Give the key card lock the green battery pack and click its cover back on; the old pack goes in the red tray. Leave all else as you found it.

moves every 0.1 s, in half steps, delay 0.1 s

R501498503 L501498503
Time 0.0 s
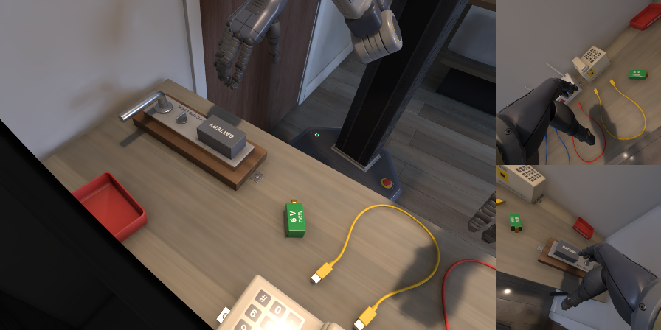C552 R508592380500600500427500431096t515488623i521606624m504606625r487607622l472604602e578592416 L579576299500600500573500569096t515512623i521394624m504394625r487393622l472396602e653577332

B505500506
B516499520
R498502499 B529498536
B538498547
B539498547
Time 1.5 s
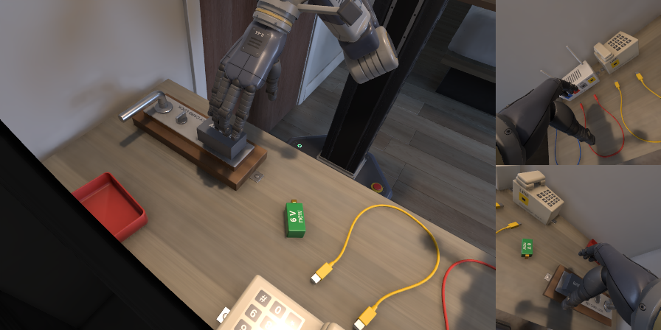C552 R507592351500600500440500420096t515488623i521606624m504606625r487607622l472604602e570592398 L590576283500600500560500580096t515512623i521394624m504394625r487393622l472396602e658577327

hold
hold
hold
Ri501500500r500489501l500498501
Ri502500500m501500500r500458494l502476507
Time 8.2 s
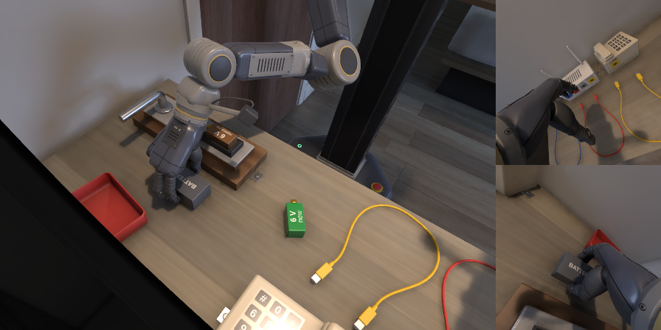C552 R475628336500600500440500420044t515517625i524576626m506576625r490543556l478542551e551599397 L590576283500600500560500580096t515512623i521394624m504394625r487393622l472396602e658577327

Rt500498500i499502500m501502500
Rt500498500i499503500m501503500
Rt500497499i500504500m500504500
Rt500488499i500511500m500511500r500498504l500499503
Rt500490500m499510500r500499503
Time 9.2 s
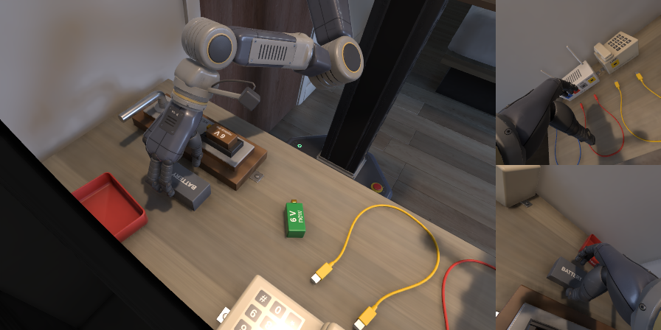C552 R475616337500600500440500420056t515512625i524584626m506583626r490540565l479539559e551595393 L590576283500600500560500580096t515512623i521394624m504394625r487393622l472396602e658577327

R534432551t500503500m500496500e522488496
R550456569t500505499i500498499m500496499l500501499
R560482580t501519497i499493499m500490498r500500498l500501498
R555498576t500504500i500498500m500497500r500499500l501500500
R544502563t500495501i500502501m500503501r500500501l500500501
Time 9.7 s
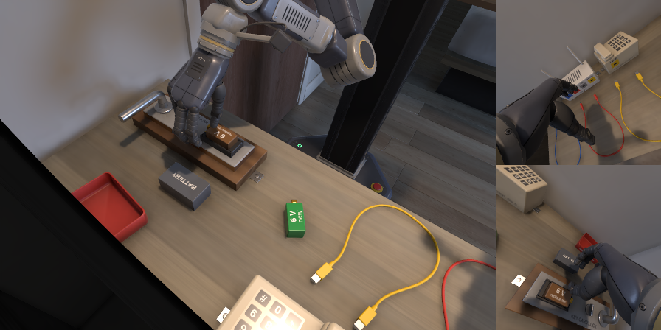C552 R488603355500600499440499420031t515526623i523573625m506572624r490540565l479539559e560597397 L590576283500600500560500580096t515512623i521394624m504394625r487393622l472396602e658577327

R526502541i500504500m500505501l500500501
R511500517
Ri500501500
hold
R499500502
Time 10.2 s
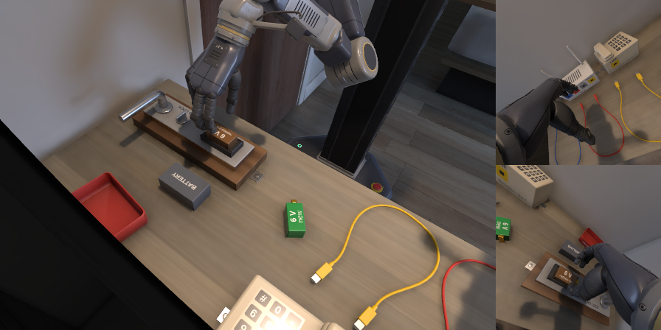C552 R492603360500600500440500420045t515517625i523577625m506577626r490540566l478539560e562599400 L590576283500600500560500580096t515512623i521394624m504394625r487393622l472396602e658577327

R499514502e506504505
R499536502e510516521
R499548502e509526530
R501546503t500502500i500499500m500499500
R501532503t500510500i500490500m500490500
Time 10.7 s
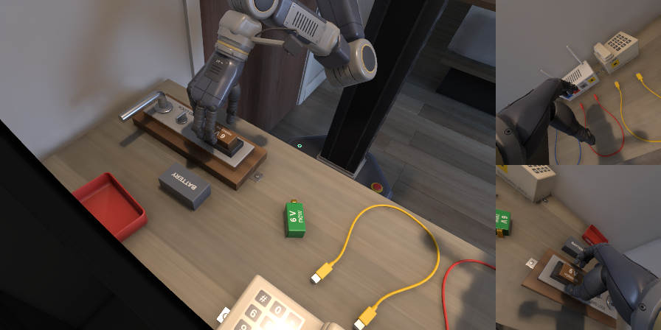C552 R492613359500600500440500420045t515517625i523577626m506577626r490540566l478539560e564604405 L590576283500600500560500580096t515512623i521394624m504394625r487393622l472396602e658577327

R500516500t500513500i500488500m500488500
Rt500512500i500487500m500487500
Rt500501499i500499499m500499499
Rt501505498i500499499m500498498r500500498l500500498
Rr500500497
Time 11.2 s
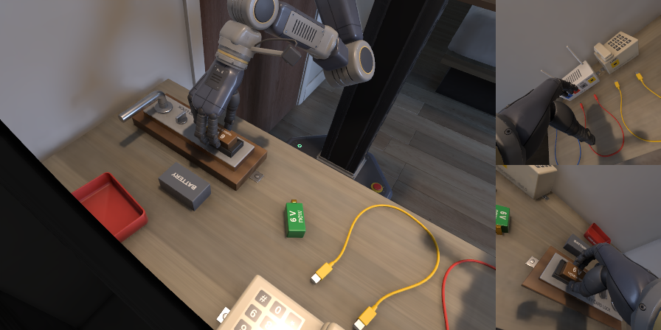C552 R492614359500600500440500420029t515524625i524568626m506569626r490540566l478539560e564605406 L590576283500600500560500580096t515512623i521394624m504394625r487393622l472396602e658577327

Rt501510498i499494499m500493498r500500497l501500497
R498482504500500500500i499493499m500492498r500500497
R496454500t501510498m500491498r500500497l501501498
R474444484500502500500t501512497i499493498r500500497l500500498
R443452462500506500500
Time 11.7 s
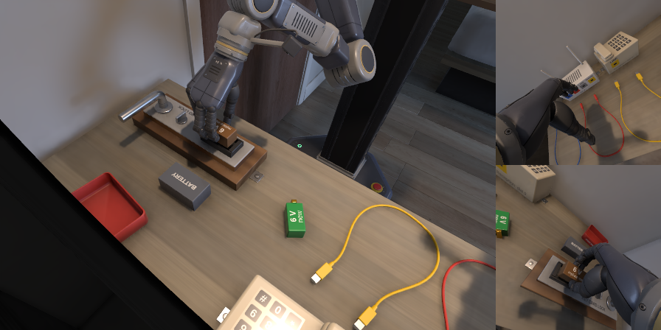C552 R491608358500600500440500420027t515525624i524567626m507567625r490540561l479540556e563602403 L590576283500600500560500580096t515512623i521394624m504394625r487393622l472396602e658577327

R423468449500506500500t501515497i499493498r500501497l500500498e448446439
R415484443499506502500e442450450
R411494441499508502500t501516496i499492498m499493497r500501498l501501498e437458461
R411498441497508501500e433460468
R414500440497506501500r500501498l500501498e430460475
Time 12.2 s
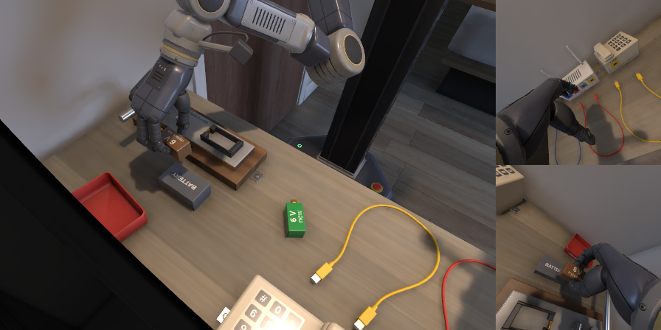C552 R469603343500600501435501424026t515526625i523567625m506567625r490541558l479540553e548589389 L590576283500600500560500580096t515512623i521394624m504394625r487393622l472396602e658577327

R414500440497506501500e427458480
R416506441499508502500e424456486
R418516444499508502500m500493498r499501499l500501499
R435530455497506501500
R458542472497504501500
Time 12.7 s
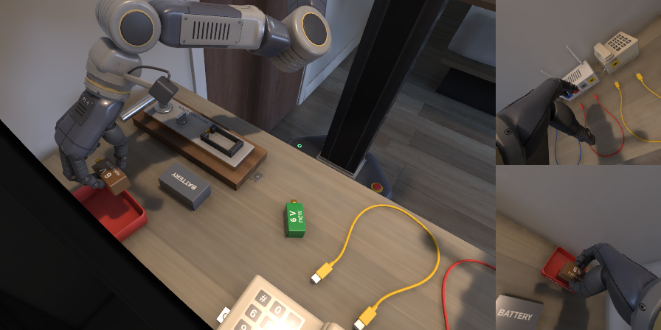C552 R445606327500600501430501429026t515526625i523567625m506567625r490542556l478542551e528577384 L590576283500600500560500580096t515512623i521394624m504394625r487393622l472396602e658577327

R480534485
R496516495497502501500
hold
hold
R501502503
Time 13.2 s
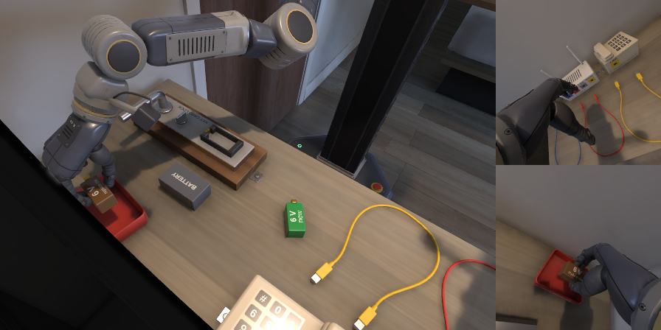C552 R442611323500600500429500430026t515526625i523567625m506567625r490543556l478542551e522576385 L590576283500600500560500580096t515512623i521394624m504394625r487393622l472396602e658577327

R501516503
R502530501
R502538501
R502540501
R502536501
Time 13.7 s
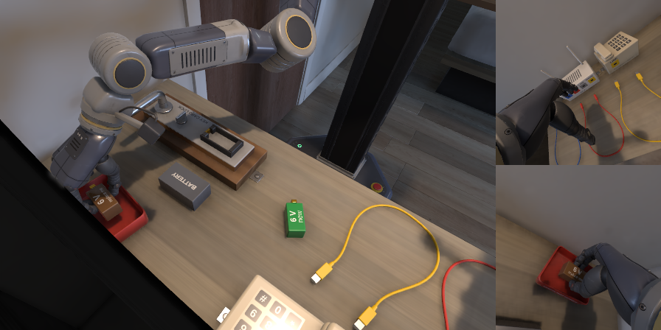C552 R442620323500600500429500430026t515526625i523567625m506567625r490543556l478542551e522580386 L590576283500600500560500580096t515512623i521394624m504394625r487393622l472396602e658577327

R501530503t500512497i500494499m500494498
R499516502t500504499i500498499m500498499
R501506503t500499500i500501500m500501500
Rt500498500i499502500m500502500
Rt500497500i500503500m500503500
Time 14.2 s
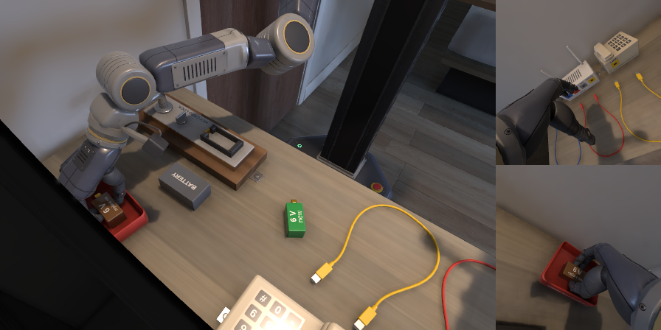C552 R442624323500600500429500430029t515524625i524568625m506568625r490543556l478542551e522582387 L590576283500600500560500580096t515512623i521394624m504394625r487393622l472396602e658577327

Rt500496500i500504500m500504500
Rt500495500i500505500m500505500r500500503l500498504
Rt500497500r500499504l500499503
R499482502i500502500r500498507l501498506
R499456502r500499504l501500503
